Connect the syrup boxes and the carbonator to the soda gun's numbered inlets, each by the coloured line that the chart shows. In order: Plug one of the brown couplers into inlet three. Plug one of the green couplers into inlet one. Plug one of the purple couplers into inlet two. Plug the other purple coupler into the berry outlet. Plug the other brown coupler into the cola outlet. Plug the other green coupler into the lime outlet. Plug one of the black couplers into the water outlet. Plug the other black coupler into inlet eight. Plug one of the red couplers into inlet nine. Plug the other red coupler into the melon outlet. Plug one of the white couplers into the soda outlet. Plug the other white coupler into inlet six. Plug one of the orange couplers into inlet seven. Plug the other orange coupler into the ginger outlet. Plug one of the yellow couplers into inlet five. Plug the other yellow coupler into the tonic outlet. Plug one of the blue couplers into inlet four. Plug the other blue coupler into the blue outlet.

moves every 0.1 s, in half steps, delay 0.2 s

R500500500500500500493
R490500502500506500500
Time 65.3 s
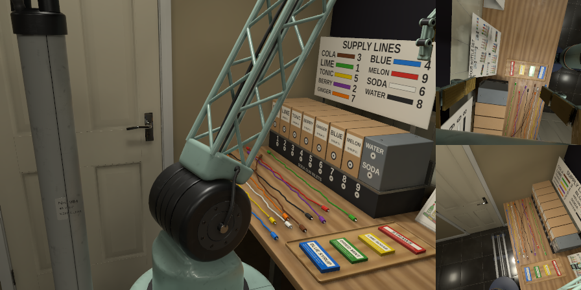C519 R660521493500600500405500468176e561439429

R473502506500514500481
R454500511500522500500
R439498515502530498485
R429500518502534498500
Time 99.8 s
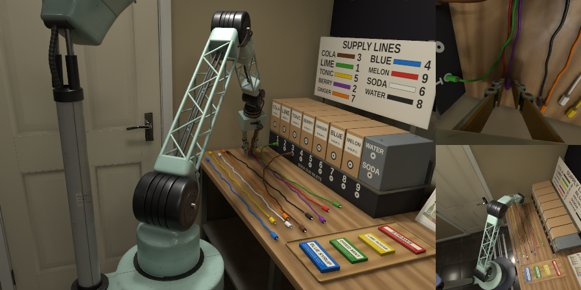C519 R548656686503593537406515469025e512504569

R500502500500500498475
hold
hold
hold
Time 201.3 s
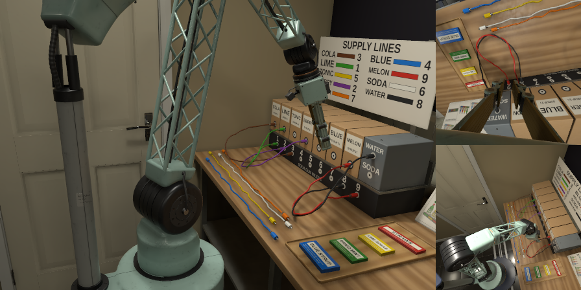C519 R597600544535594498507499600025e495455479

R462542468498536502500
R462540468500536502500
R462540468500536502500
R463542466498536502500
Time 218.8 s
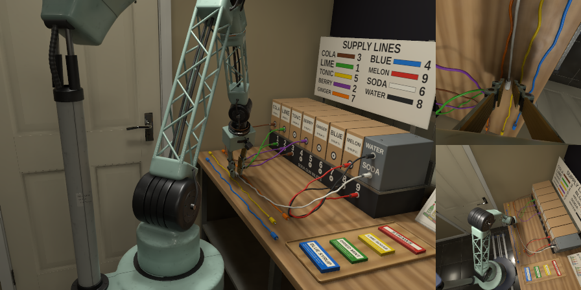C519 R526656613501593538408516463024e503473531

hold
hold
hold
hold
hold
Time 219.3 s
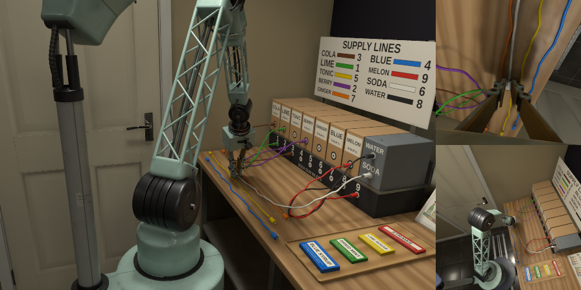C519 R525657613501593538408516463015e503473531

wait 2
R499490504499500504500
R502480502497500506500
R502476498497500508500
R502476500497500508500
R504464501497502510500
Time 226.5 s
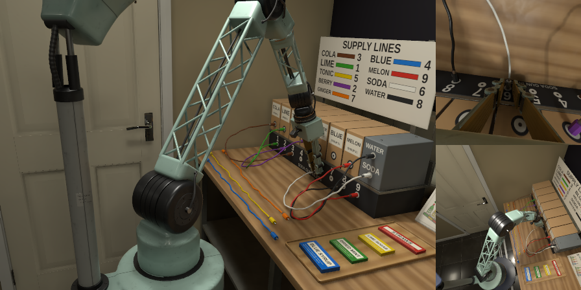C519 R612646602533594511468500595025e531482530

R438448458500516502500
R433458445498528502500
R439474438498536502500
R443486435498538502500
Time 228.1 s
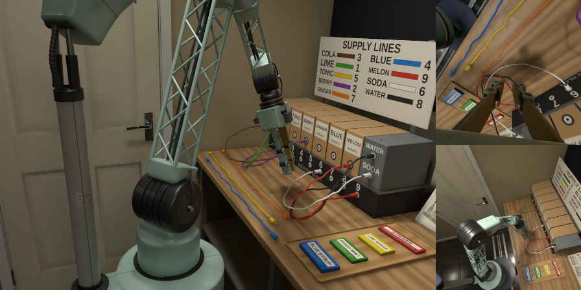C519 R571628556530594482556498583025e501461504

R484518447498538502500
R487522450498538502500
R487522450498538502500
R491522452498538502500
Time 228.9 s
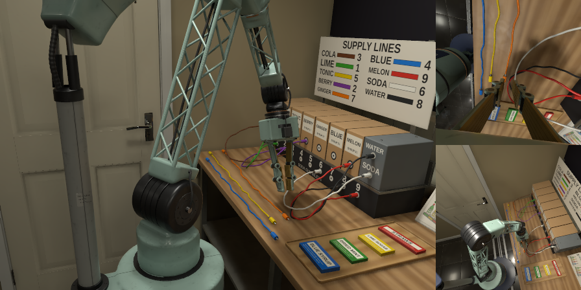C519 R564637532512594469594499534025e507463503

R501534482
R501522492
R503514496500500500500
R500506498
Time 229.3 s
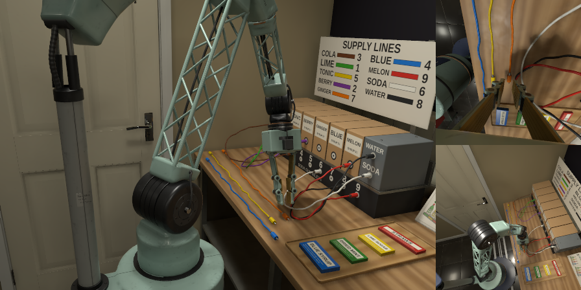C519 R563646525508594467597500524025e514465506

R500504498
hold
hold
hold
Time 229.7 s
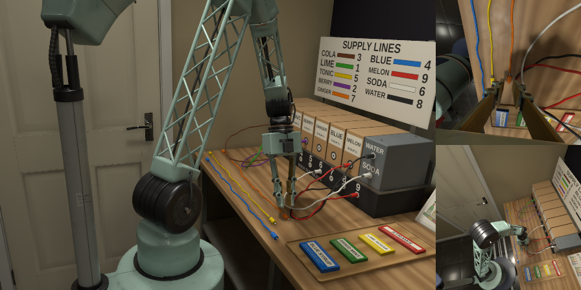C519 R564647525508594467597500524025e516466508

R498504500501498492500
R494512497502494486500
R490522497505492481500
R492530499507492479500
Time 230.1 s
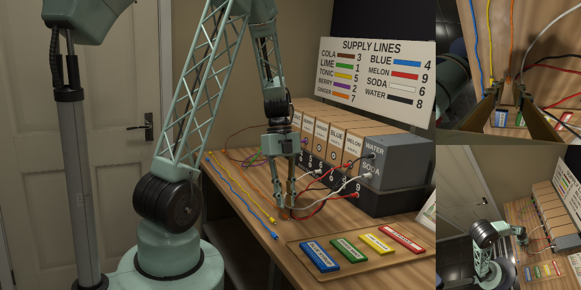C519 R563648525512594468597496525025e515466508

R494532501504494486500
R500530502
R504522501
R502510498502500500500
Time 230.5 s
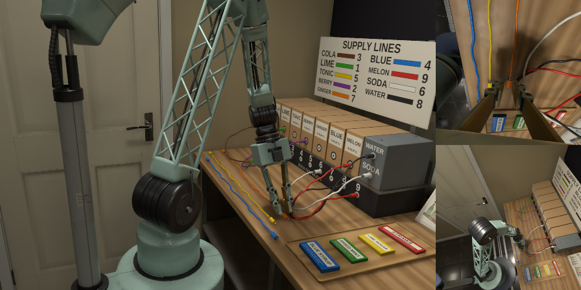C519 R562654525524593471594484530025e513467512

hold
R500502500
hold
R500502500500500500475
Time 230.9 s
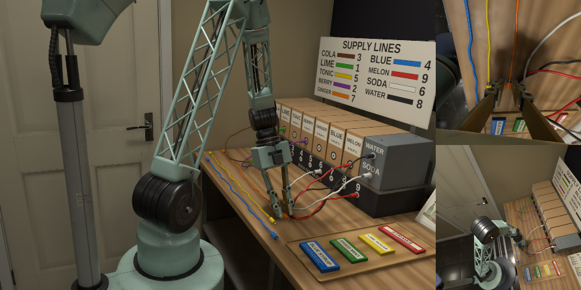C519 R563656524524593472594484529025e515468514

hold
hold
hold
hold
hold
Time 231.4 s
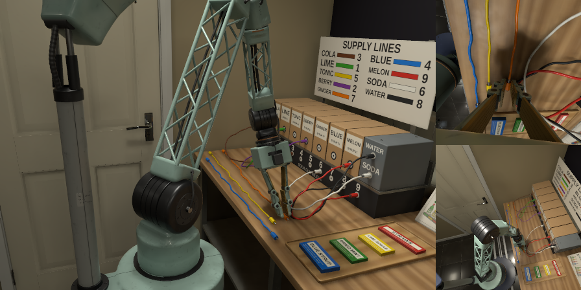C519 R562657524524593472594484530015e515468514

R502476500497500506500
R504448501496500514500
R504420499493502519500
R504404501493502519500
R500394500494502515500
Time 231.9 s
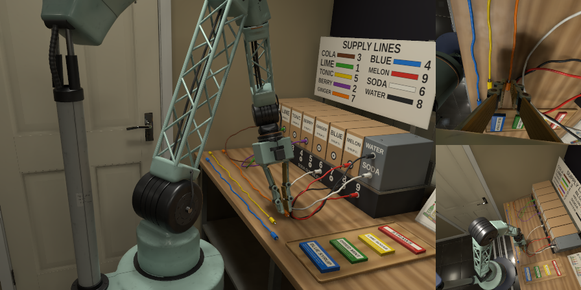C519 R563651524520593471595489530014e513466509

R500392498
R501392496
R501392494
R503392496
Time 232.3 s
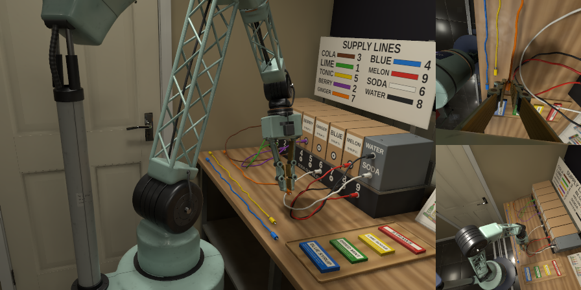C519 R563628524511594469595499530014e503459494

R501390496496500501500
R501390496
R503392496
R503392496
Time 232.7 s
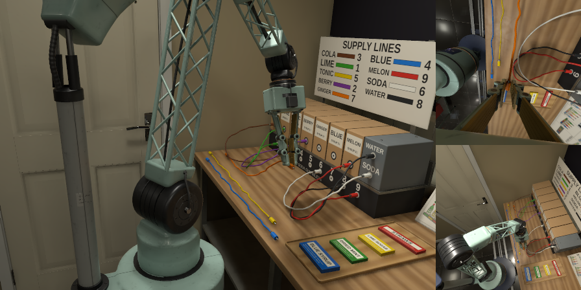C519 R563604523511594469595499530014e490454480

R503392494
R503392496
R501392496
R501392496
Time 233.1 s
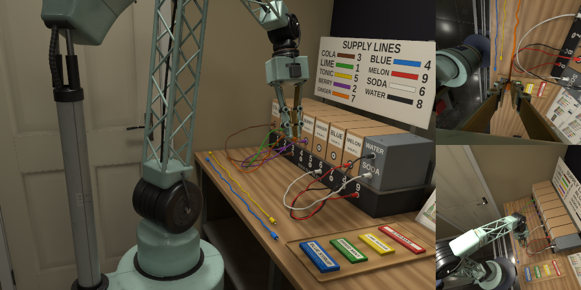C519 R564580523511594469595499530014e481452469

R501390496
R503392496
R501392496
R503392496
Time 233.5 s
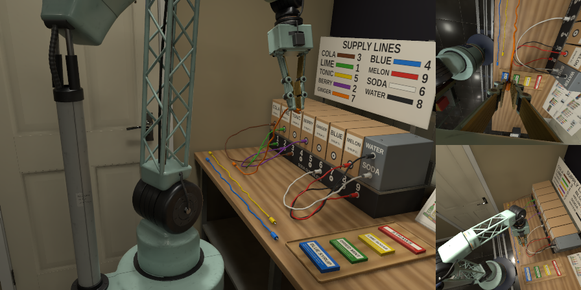C519 R564556522511594469595499530014e476451463

R503392496
R503392494
R502392498496500501500
R507400509496490501500
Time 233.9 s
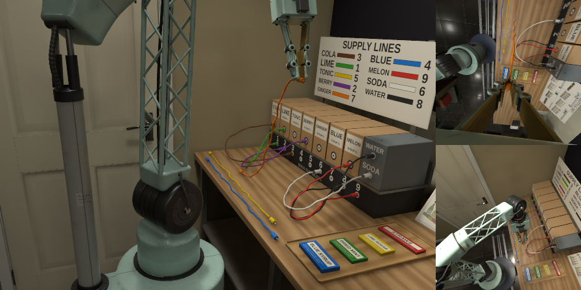C519 R564532521511594469595499530014e474451461

R515416522496480499500
R521444536496472499500
R526472544496466499500
R527488549496462499500
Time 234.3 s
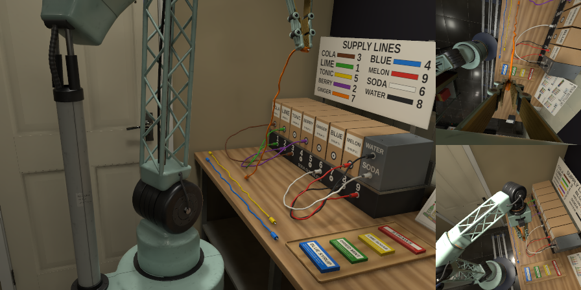C519 R566510523513594470593499538014e475451463

R525490548500462500500
R525492548502462498500
R526494544502462498500
R525496546502462498500
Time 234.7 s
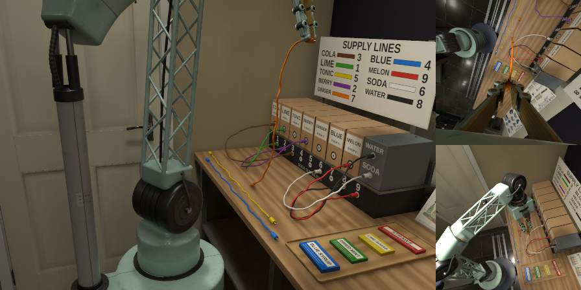C519 R571505533520594472579501561014e480452468

R525496546502462498500
R525498546502462498500
R525502546504462499500
R527510547504462499500
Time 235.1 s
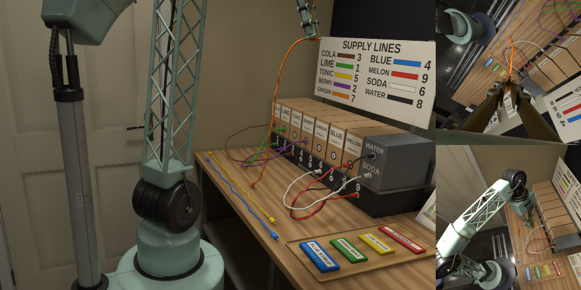C519 R577504543527594479558502581014e482452472

R528522545504462499500
R528542545502462498500
R526562544502462498500
R524582542505464497500
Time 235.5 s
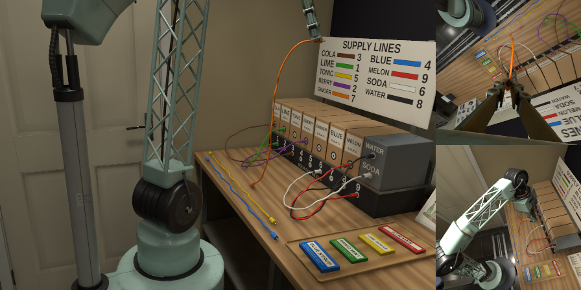C519 R582507553531594487533502594014e484452474

R521596538504468499500
R516602531504474499500
R514604526504478499500
R511604520506480499500
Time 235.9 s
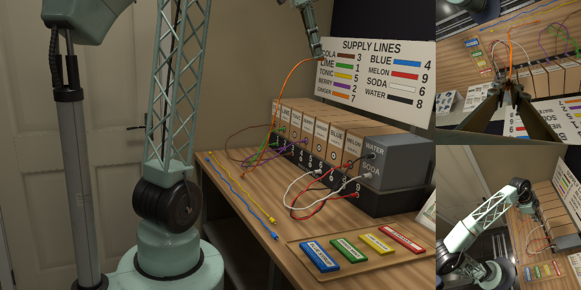C519 R587521561534594494510502599014e485453475

R511606518506482501500
R510606516504484501500
R510606516502486500500
R508606513502488500500
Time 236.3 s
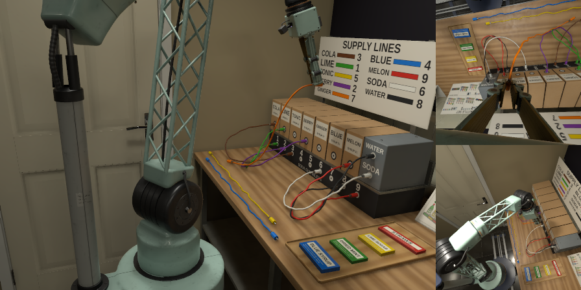C519 R591548567534594501493501600014e487453477

R508608513502488500500
R506608511502488500500
R508608513504488501500
R508608513504488501500
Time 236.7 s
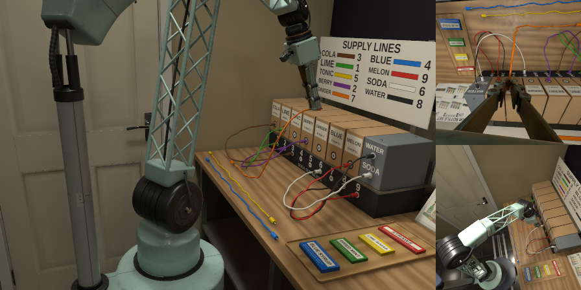C519 R593571571534594504483501599014e492454482

R508608513502488500500
R510608514502490498500
R512606512502490498500
R519606511502492500500
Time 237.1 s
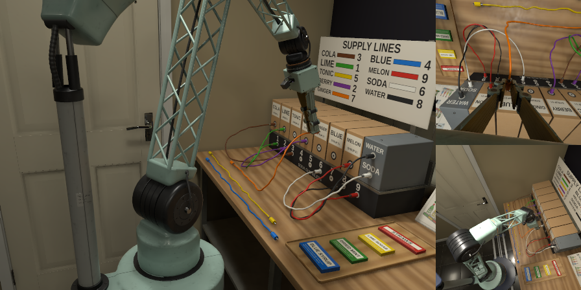C519 R595595574533594508474501597014e499457490

R526604512502496500500
R534602513
R539600512
R541598512
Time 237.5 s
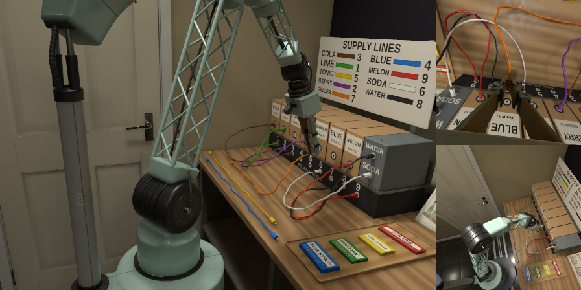C519 R599618577532594510469501595014e511463502

R537590512
R527566508
R517540505
R510520501502500498500
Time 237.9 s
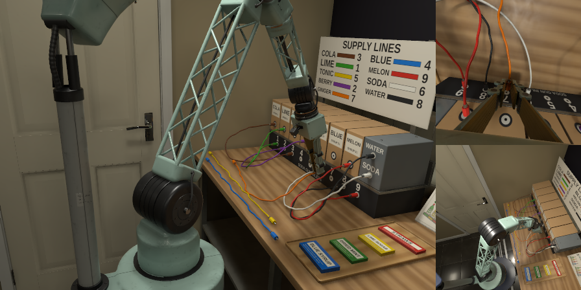C519 R607637580532594510469501595014e526473515

R506516501
hold
R500502500
R500500500
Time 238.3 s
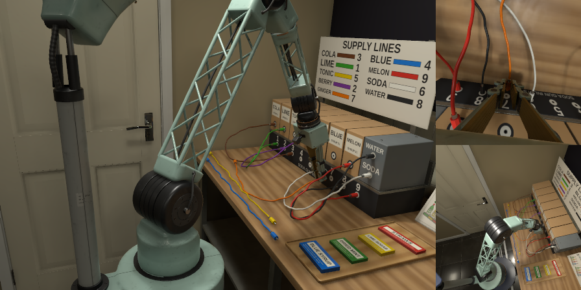C519 R611646581533594511469500595014e530476518

hold
hold
hold
R514496504
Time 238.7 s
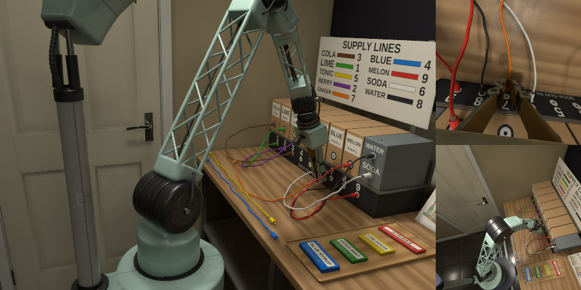C519 R611647581533594511469500595014e530476518

R527494508
R527498508
R519498505
R516498504
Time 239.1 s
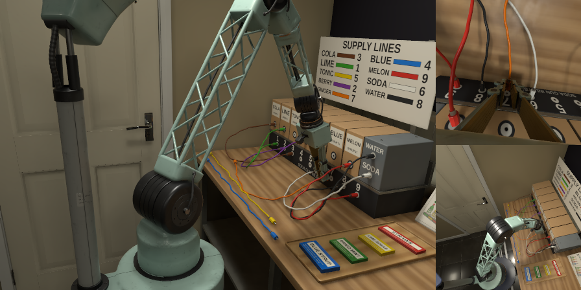C519 R614646582532594511469500595014e532477518

R516500504
R517500505
R519500507
R517500507
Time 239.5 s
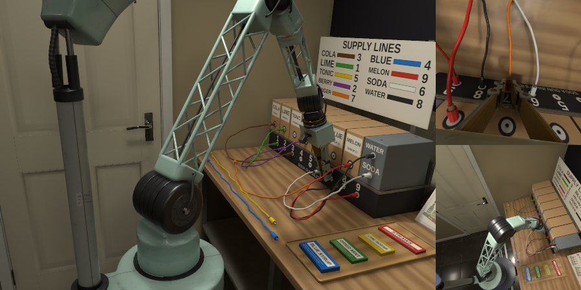C519 R617646583532594510468500595014e534478519

hold
hold
R502498500
R496498499
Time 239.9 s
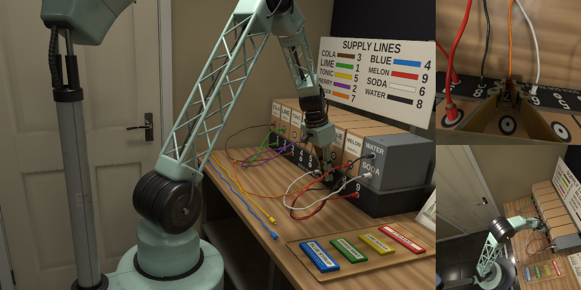C519 R618646583532594510469500595014e535479519

hold
hold
hold
R500500500
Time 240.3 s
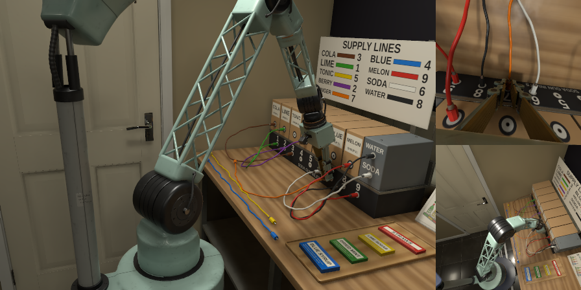C519 R618646583534593511469500595014e534478519

R502502500501500496510
R502500500
hold
hold
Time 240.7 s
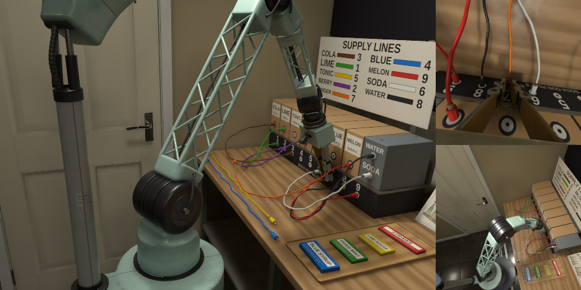C519 R618646583534593511469500595017e534478519

hold
hold
R488478496
R477454492
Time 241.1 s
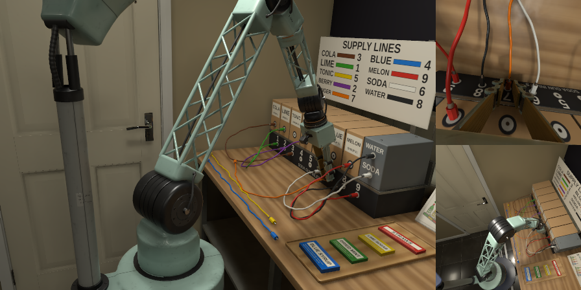C519 R618646583533594511469500595025e534478519

R463426488
R458414486
R452404485500500502500
R449406486
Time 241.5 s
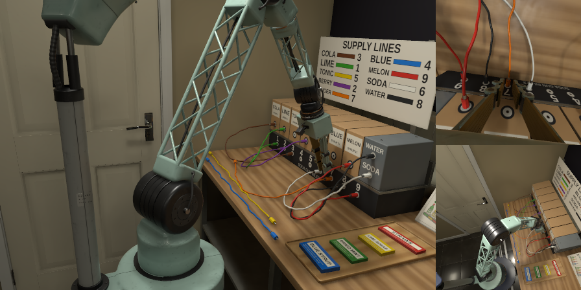C519 R613634581534594511468500595025e527473514

R440416497498494502500
R428430509498486502500
R417460530497478504500
R410486549497472504500
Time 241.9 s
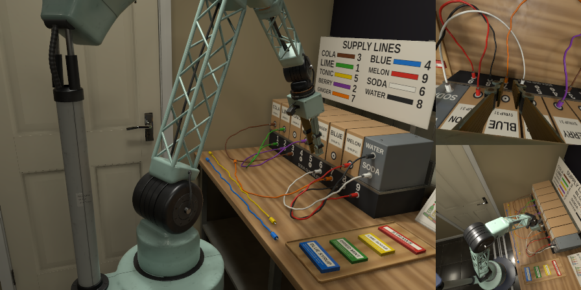C519 R602616579534593512467500594025e511463502

R404502558500468502500
R402504558500466502500
R406506559501466504500
R406508563501464506500
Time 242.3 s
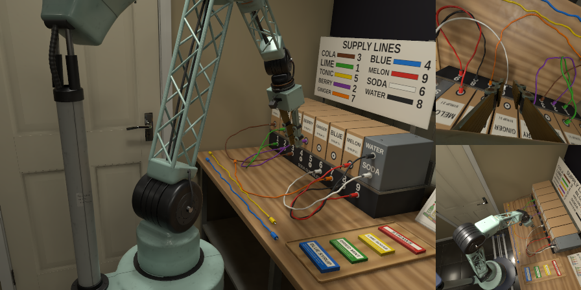C519 R580611589531593518446502584025e501460499

R408512563501462504500
R411518567501462504500
R416526572501462504500
R422532575501462504500
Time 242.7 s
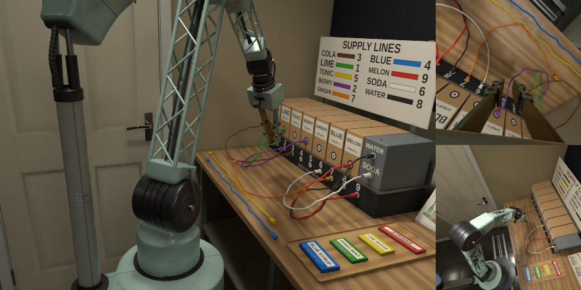C519 R560613603525594524426502567025e495459501

R428538578501460504500
R435544579503460507500
R443550584503460507500
R447552585503460505500
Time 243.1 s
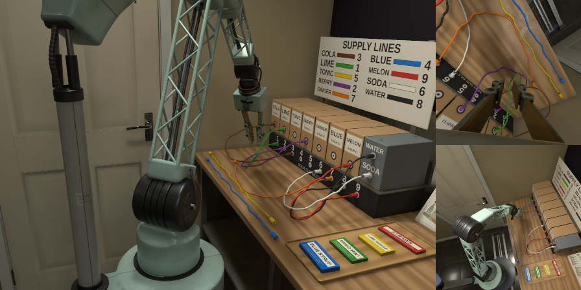C519 R546619617519594529412503547025e494462511

R447554585504460503500
R451556584504462503500
R458562579504466503500
R466566568503474505500
